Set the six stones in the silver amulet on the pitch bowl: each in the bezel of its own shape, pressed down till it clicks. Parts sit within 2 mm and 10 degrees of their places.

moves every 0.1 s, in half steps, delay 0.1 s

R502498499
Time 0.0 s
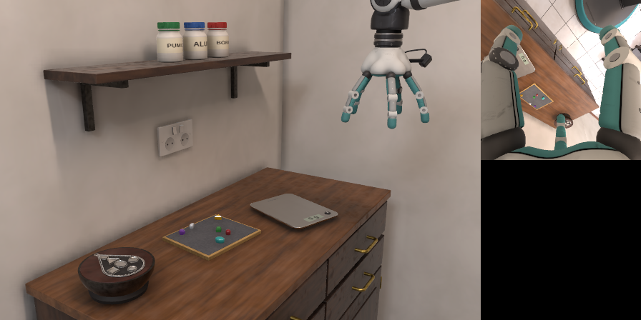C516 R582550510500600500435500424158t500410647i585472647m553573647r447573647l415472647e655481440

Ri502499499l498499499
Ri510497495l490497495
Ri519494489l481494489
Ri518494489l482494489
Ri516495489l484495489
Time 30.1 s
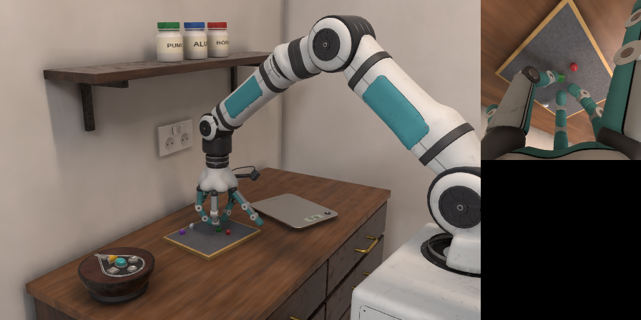C516 R487626535500600499430499429023t500481646i613463629m511515647r489516646l387463629e549510474

hold
R502498499
hold
hold
hold
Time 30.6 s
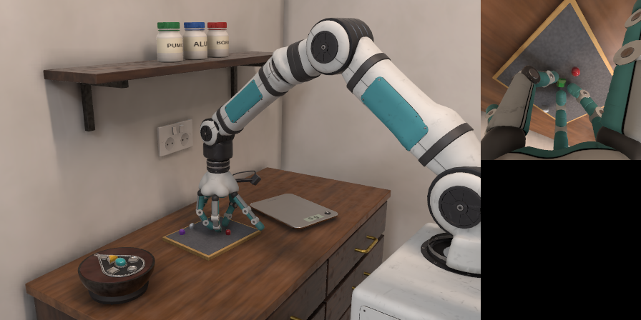C516 R487628535500600500430500429023t500481646i613463629m511515647r489516646l387463629e549511474

R502502499
R500506500
R500508500
R502506499
hold
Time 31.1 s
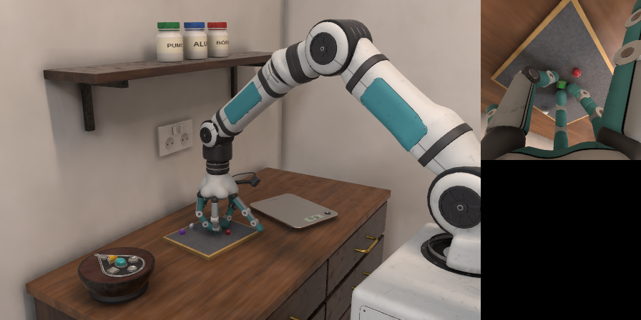C516 R487629535500600500430500429023t500481646i613463629m511515647r489516646l387463629e548512475

Rt500501500m499498500r500499500
Rt500504500m497496500r502497500
hold
Rt500504500m497496500r502497500
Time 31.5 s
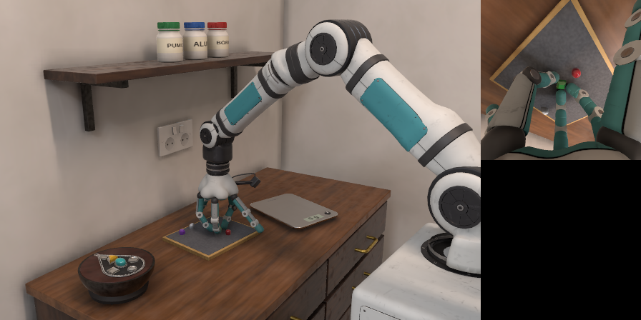C516 R487629535500600499430499429018t500483646i613463629m509513647r489514646l387463629e548512475

Rt500504500m497496500r503496500
Rt500499500m500499500
R502502501t500499500m500500499
Rt500504498i499501501m498496498r501498499
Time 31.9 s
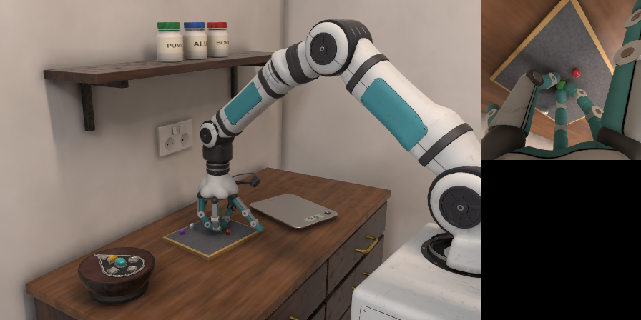C516 R487629535500600499430499429014t500484647i613463629m508511647r491512647l387463629e548512475

Rt500509496i496501504m495494496r502497497l503501503
Ri493502506l506502506
Rr502496497l507502506
R502496499t500506497i494502505r503496497l507502506
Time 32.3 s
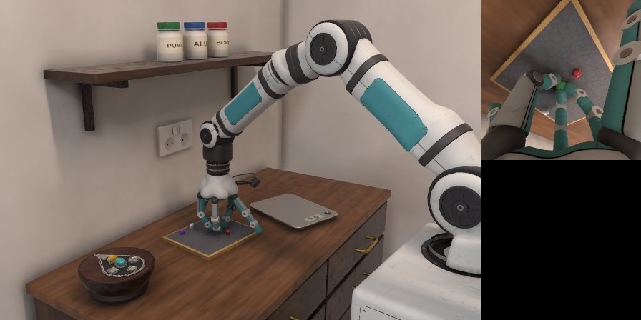C516 R487629535500600499430499429012t500486646i608465633m508511647r492512646l391464633e548512475

R502488499i494502505l506502505
R502476499i494502505l506502505
R502468499i494502504r503496498
R502476499
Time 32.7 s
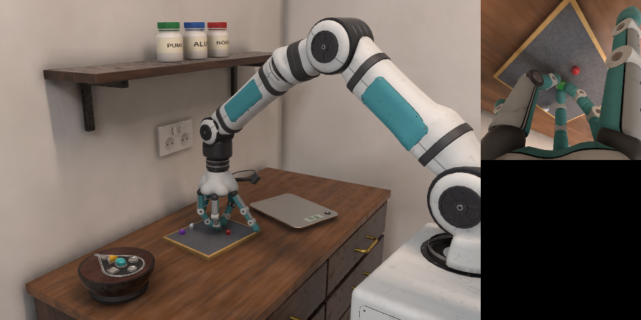C516 R487626535500600500430500429012t500486646i602467639m508511647r491512646l399467639e549511474

hold
Ri497501502m497494497
Ri495502503
R501494498
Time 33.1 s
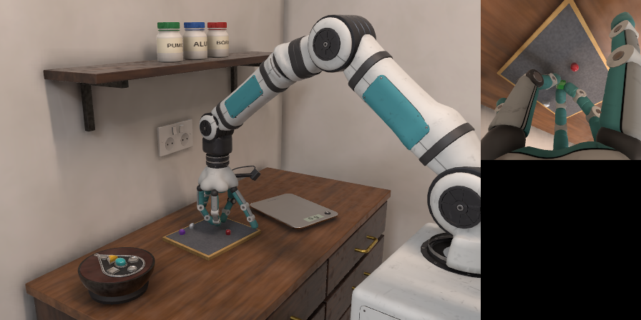C516 R487625535500600500430500429012t500486646i597468641m508511647r491512646l400467640e549510473

R494474487502504499500
R486450473502508499500
R471436454500510500500i498501501m496495497
R460438437500514500500
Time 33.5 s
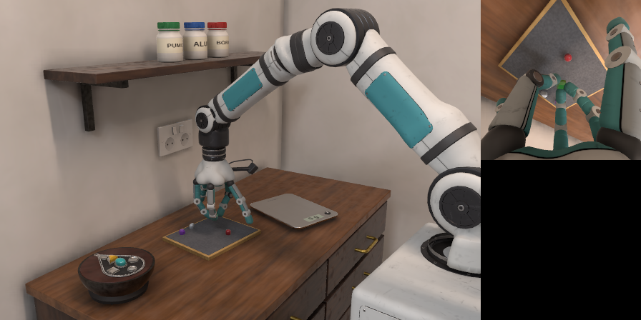C516 R484617531500600500427500432012t500486646i594470643m508511647r492512646l400467640e550507470

R451460423500518500500
R447482414500520500500
R444496412498520501500i498500501m496494497
R442498413498520501500
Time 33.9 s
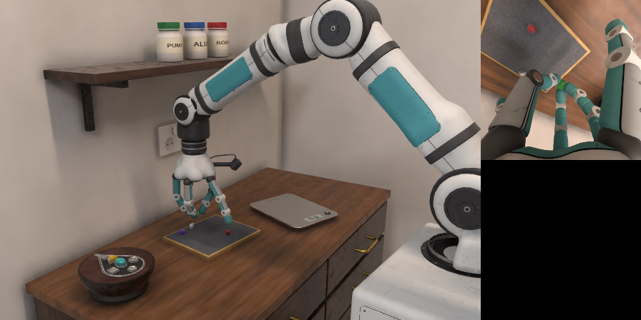C516 R473610514500600501418501443012t500486646i592470644m508511647r491512646l400467640e548503462

R444498412500520500500
R444498411500520500500
R444498411498522501500
R444498412499522502500
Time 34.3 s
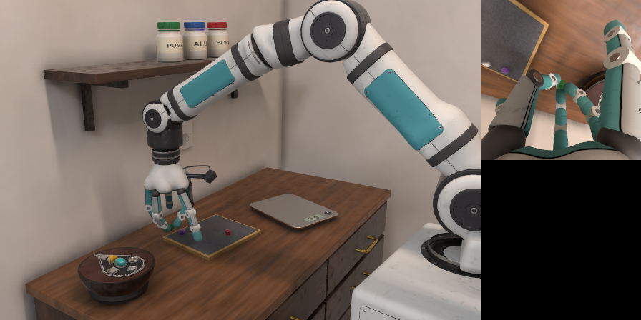C516 R459610494501600501410501456012t500486646i591470645m508511647r491512646l400467640e543504454

R444498412499520502500
R446498412500520500500
R444498412500520500500
R447498416498518501500
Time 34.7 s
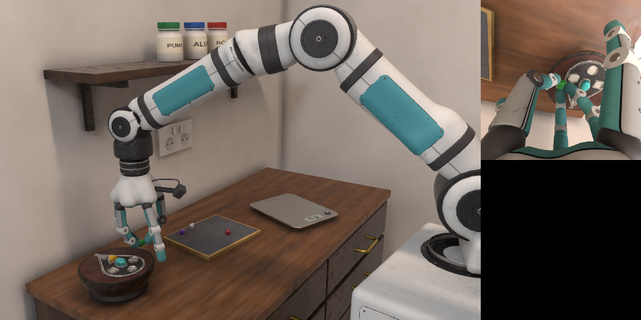C516 R446610475501600501404501471012t500486646i591470645m508511647r491512646l400467640e536507447

R456498432499516502500
R470500451501512502500
R486506473
R497514490498502501500
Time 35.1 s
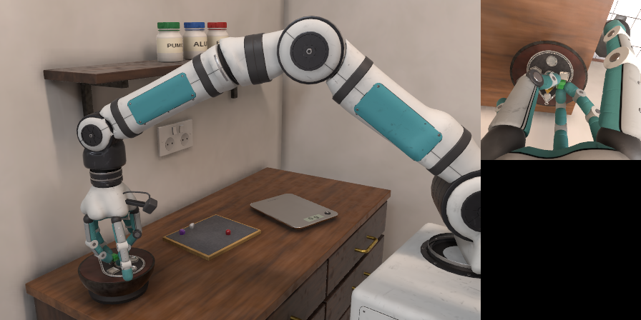C516 R437611461500600501402501482012t500486646i591470645m508511647r491512646l400467640e531511441

R502516499
R502516501
R502510501
hold
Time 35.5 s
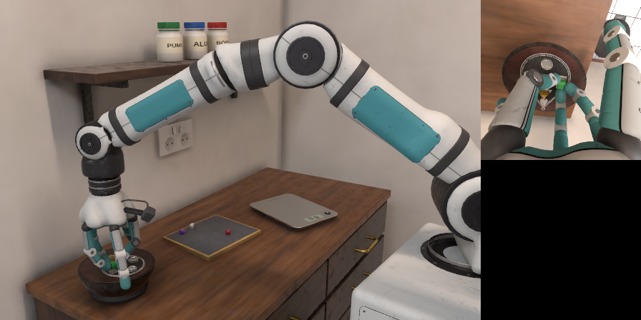C516 R437615461500600500402500482012t500486646i591470645m508511647r491512646l400467640e529513441

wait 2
R504498499
R504500499501502502500
R502502499
R502502501500500500500
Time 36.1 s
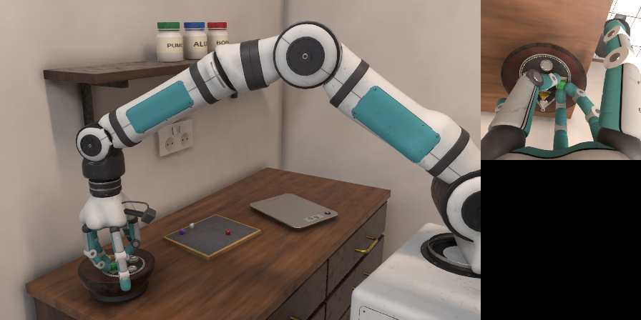C516 R437615460500600500401500483012t500486646i591470645m508511647r491512646l400467640e529513441

R502504501
Rt500505498m497495497r503497498
Rt500502499m499499499r501499499
Rt500500499m500501500r500501500
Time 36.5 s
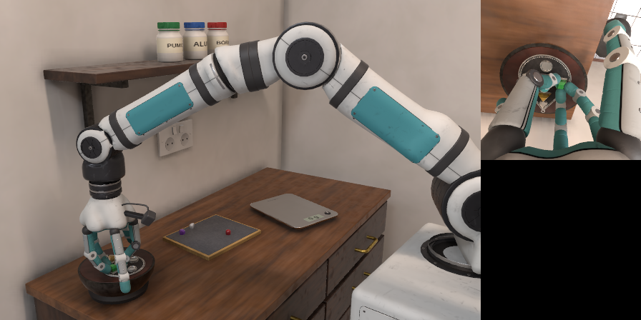C516 R437616461500600500401500483012t500485647i591470645m508511647r492511646l400467640e529513441

Rt500499500r499501500
R504500499m500501500r499501500
Rt500499500m501501500r499501500
Rt500498500m502502500r498503500
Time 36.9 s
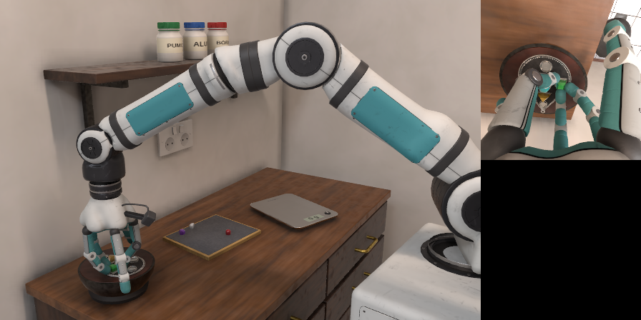C516 R437616461500600500401500483015t500484647i591470645m508512647r490513646l400467640e529513441

R502498501m502503500
Rm502503500r499501500
hold
Rm501501500r501499500
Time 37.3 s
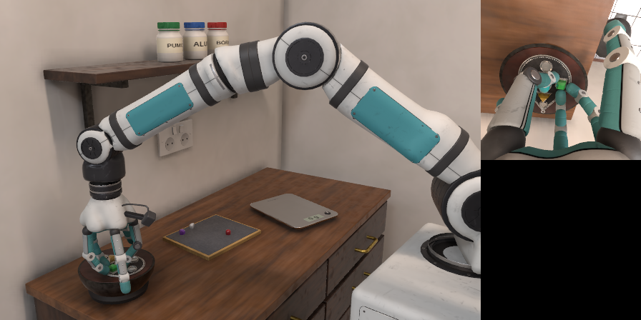C516 R437616461500600500401500483020t500482647i591470645m510514647r489515646l400467640e529513441

hold
Rm500499500
Ri507498496m501501500l496499497
Ri513496492r500501500l493498495
R502496499i516495489m500501500l493498494
R502488499i512496491l494498495
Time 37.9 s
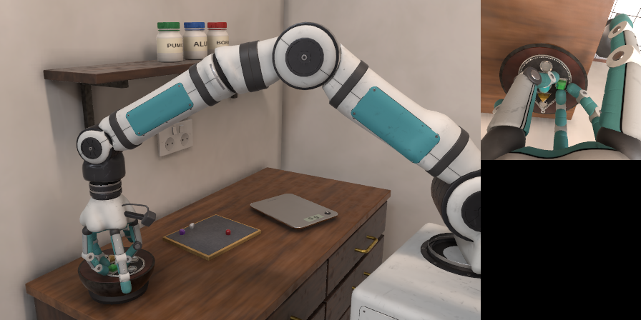C516 R437616461500600500401500483020t500482647i599468640m511515647r490514646l395466636e529513441

R502480499t500502500i511497491m499498500r500499501l493498493
R502480501t500505500i507498494m497496500r502497501
R502486501t500505500m497495500r503496500
Rt500506500m497495500r504495500
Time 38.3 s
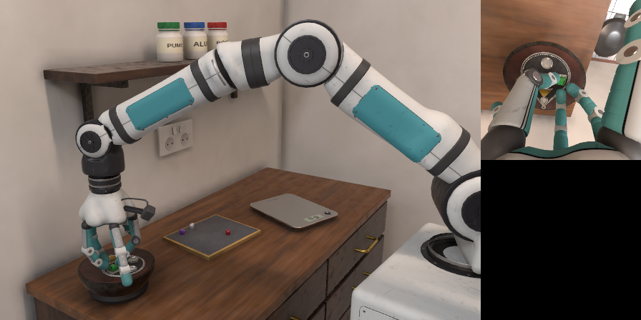C516 R437613461500600500401500483016t500485647i611464630m509513647r490513647l392465634e530512441

Rt500503499r502497499
Rt500507496i499500501m496494496r504494496l496499496
Rt500501500i501500500m498498500r501498500l495499495
Rt500503499i500500501m497497498r503497499l496499496
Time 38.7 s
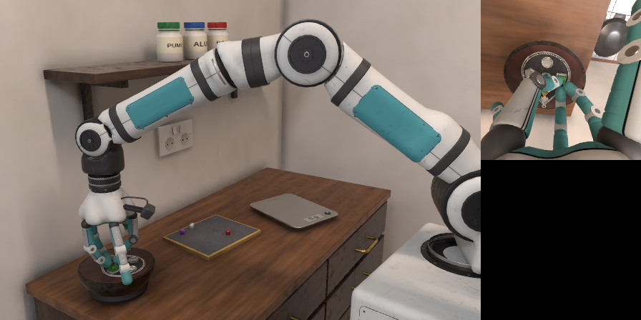C516 R437613461500600500401500483003t500492645i612464630m507508646r493508645l392465634e530512441

R502500501t500508495i496501503m493493495r506493495l498499498
R502510501t500499501i500500499m499500500r501500500l495498496
R502520499i502499498l496499496
R502524499r501502501
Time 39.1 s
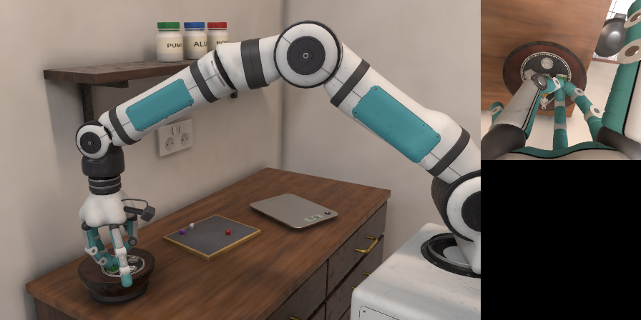C516 R437614461500600500401500483001t500493645i611464631m507507646r493507646l390464632e529512441

R502530499t500497502l497499498
Rt500496503m499501500
R500530500t500495504
Rt500494504
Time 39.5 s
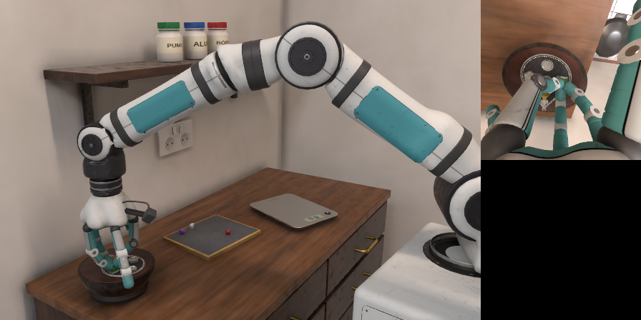C516 R437615461500600500401500483002t500494644i613463629m507508647r494508647l387463629e529513441

Rt500493505m498500500r501500500
Rt500492505
R496530499t500491505
R494532500t500491506
Rt500491506
Rt500491505r500499500
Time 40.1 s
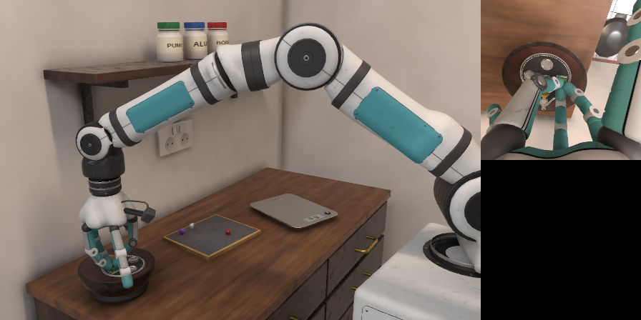C516 R437615461500600500401500483002t500492645i613463629m506508647r494508647l388464630e528514441

Rm501500500r499500500
Rt500490505
R498530501
R498512501
R498490501t500488505m501501499r500501499
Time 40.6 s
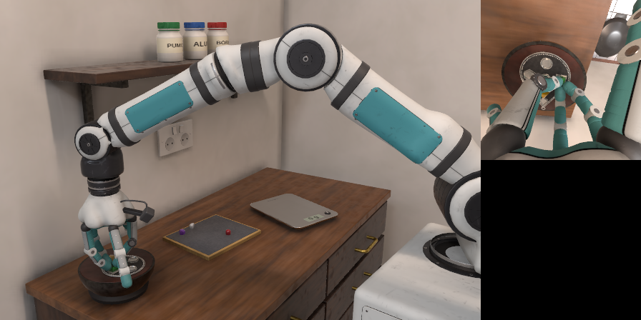C516 R436614461500600501401500483004t500491646i613463629m507508647r493508647l388464630e528514441

R503480503t500485504m503504499r498504499
R511476507501502502500t500485501m504507500r496507500
R525480522501510502500t500498497
R538492541500518500500t500504497
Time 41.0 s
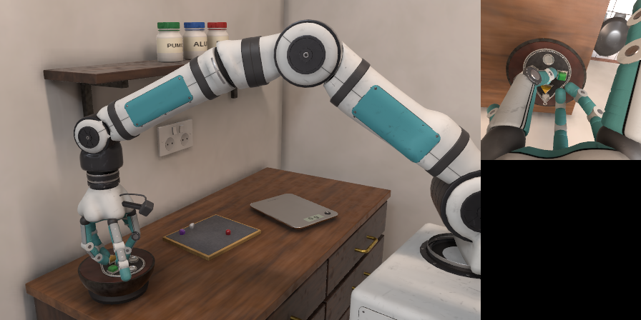C516 R437611462500600500401500485022t500475650i613463629m510512646r490512646l388464630e530512441

R549496565500524500500t500506497
R557498577500528500500
R555498586501530502500
R550498589500530500500
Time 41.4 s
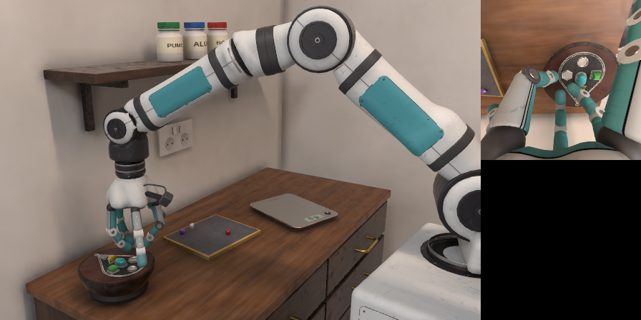C516 R446611474500600500400500501022t500481647i613463629m511515647r489515647l388464630e536507446

R544498591500530500500
R541500594500532500500
R535498596500530500500
R530498598500530500500
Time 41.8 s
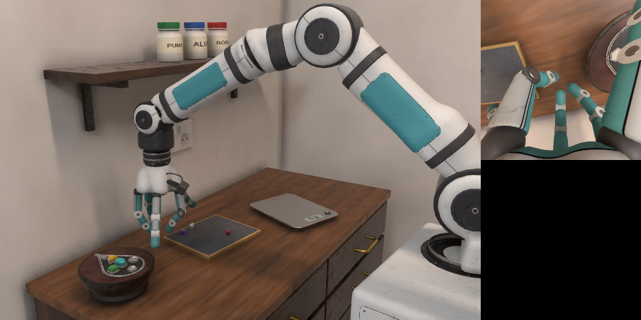C516 R457611497500600500404500527022t500481646i613463629m511515647r489515647l388464630e540506454

R524502599502530499500
R520508599502528499500
R514524594500526500500
R512540586500522500500
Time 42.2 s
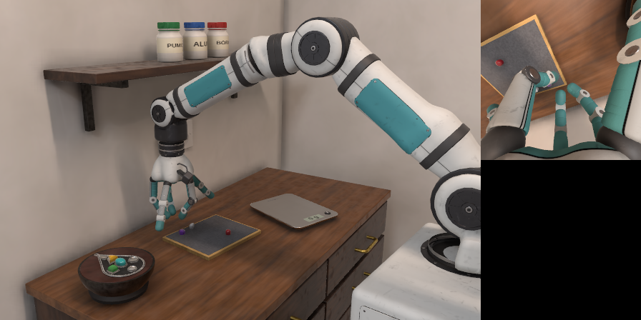C516 R461612519500600500412500547022t500481646i613463629m511515647r489515647l388464630e540511464

R508556567502516499500
R505562543502512501500
R504550520
R504532505
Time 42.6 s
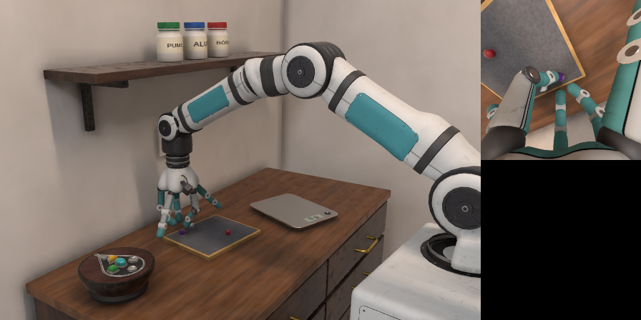C516 R463625531500600500418500558022t500481646i613463629m511515647r489515647l388464630e537522473

R502512499
hold
R502498499
hold
R502500499
R502504499
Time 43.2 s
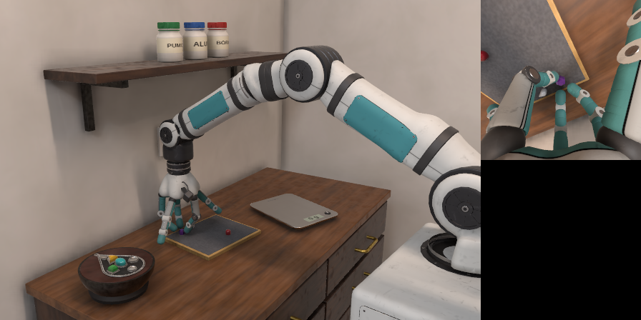C516 R463628532500600500418500557022t500481646i613463629m511515647r489515647l388464630e536524474

R502508499
R502508501
R502506501
hold
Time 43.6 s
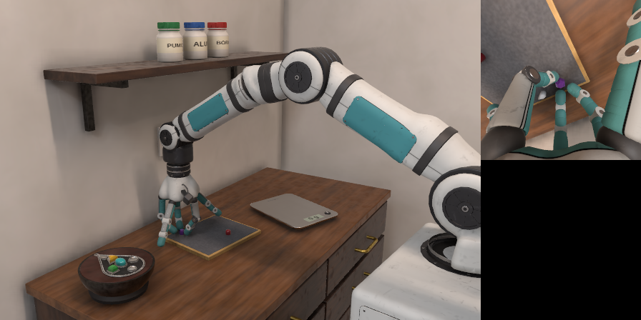C516 R463629531500600500418500557022t500481646i613463629m511515647r489515647l388464630e536525474

Rm500501500r500501500
Rt500501500m499499500r501499500
Rt500504500m497497500r503497500
hold
Rt500504500m497496500r503496500
Rt500504500m497496500r503496500
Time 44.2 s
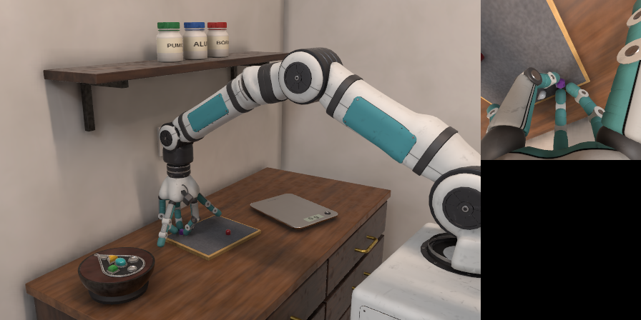C516 R462629532500600501418499557016t500484646i613463629m510513647r490513647l388464630e536525474

Rt500501500m499500500r501500500
Rt500503498i498501502m498498498r502498498l501500500
Rt500506496i494502505m496496496r504495496l504501503
Ri494502505l506502505
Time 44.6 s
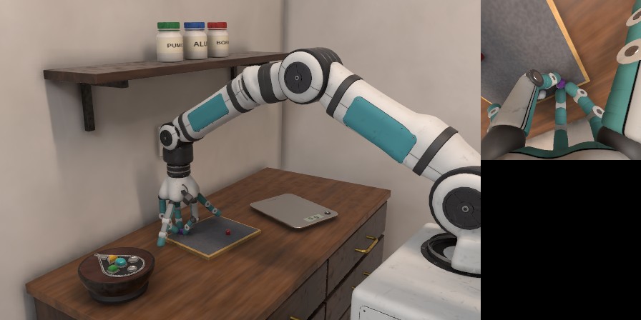C516 R462629532500600501418499557013t500485647i612463630m509511647r491512647l390464632e536525474

R504496499t500506497i494502505m496495497l506502505
R504488499i494502505l504501503
R504476499i494502505
R502468499i494502504l501500501
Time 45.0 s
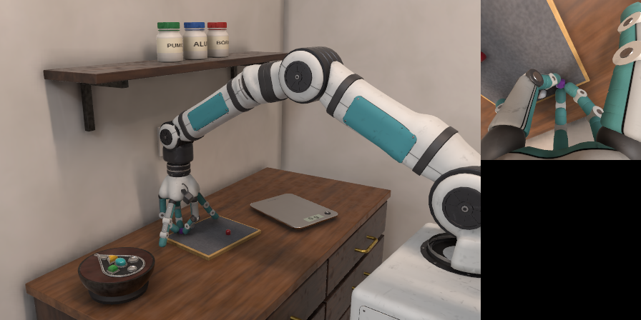C516 R463629532500600500418500557012t500486646i605466635m508511646r492511646l399467639e536524474

R502476499i494502504
Ri494502504
Ri493502504
Ri493502504
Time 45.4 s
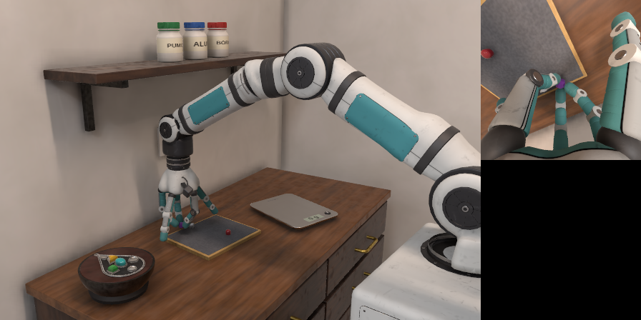C516 R463624531500600500418500557012t500486646i597468641m508511646r492511646l400467640e537522473

R504494499
R504474484500504500500i496502502l501501500
R502452466500508500500
R500440444500512500500i498501501l502501501
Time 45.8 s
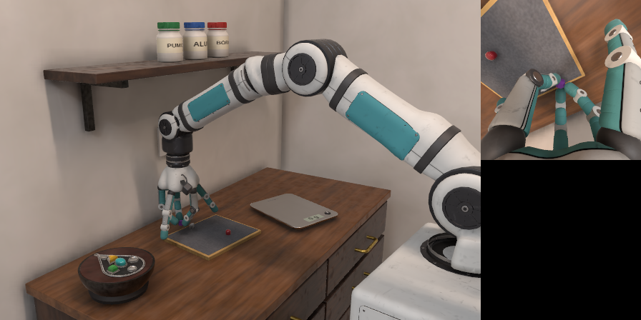C516 R463621529500600500419500559012t500486646i591471644m508511646r492511646l401468640e538521472

R496440426498516501500l506502503
R492456412498518499500
R487478404499522498500i499500500l506502503
R482494399500524500500l505502503
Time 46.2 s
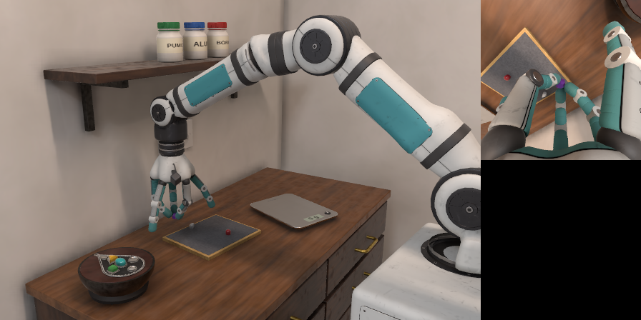C516 R461610512500600500427500569012t500486646i590471645m508511646r492511646l406470643e541510463

R478496400500524500500
R473498404498524501500
R465498406498524501500
R460498410498524501500
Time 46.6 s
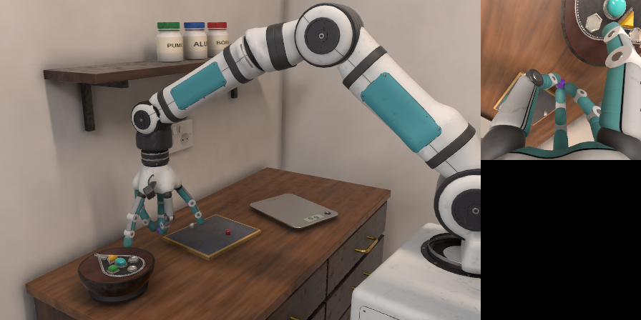C516 R456610493500600500440500580012t500486646i589471645m508511646r492511646l410471645e540506453

R459498414500524500500
R465498433500520500500
R474500456498514501500
R487506479
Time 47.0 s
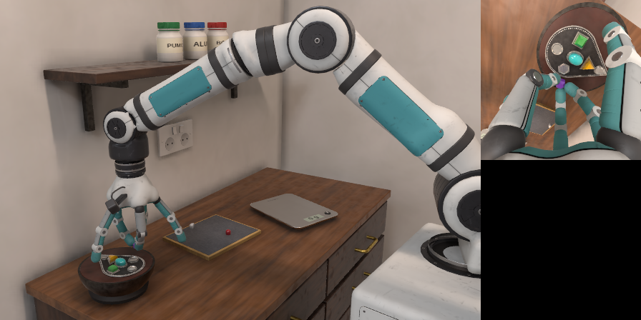C516 R446610475501600501455500589012t500486646i589471645m508511646r492511646l411471645e536507446

R498514494
R502518499
R502516501
R502508499
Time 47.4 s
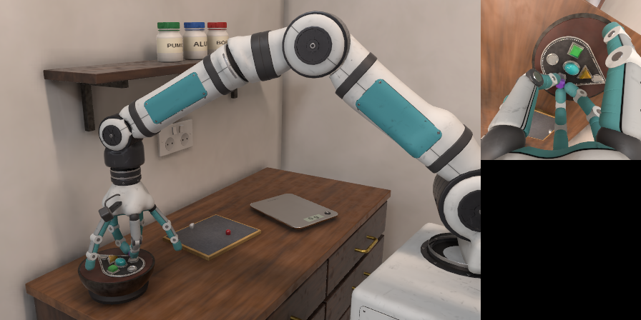C516 R444614472500600500457501590012t500486646i589471645m508511646r492511646l411471645e534509445

R504502499
hold
hold
R502498501501502502500
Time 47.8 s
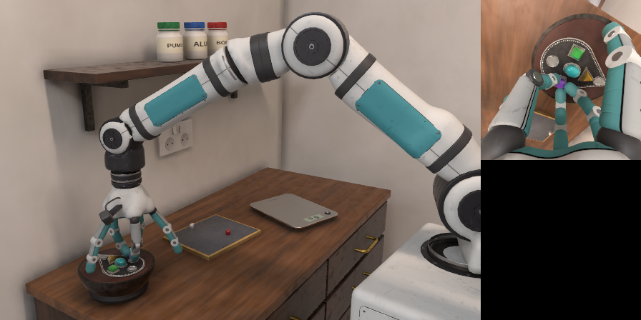C516 R444615472500600500457501590012t500486646i589471645m508511646r492511646l411471645e533509445

R502500501
R502502501
R502504501
hold
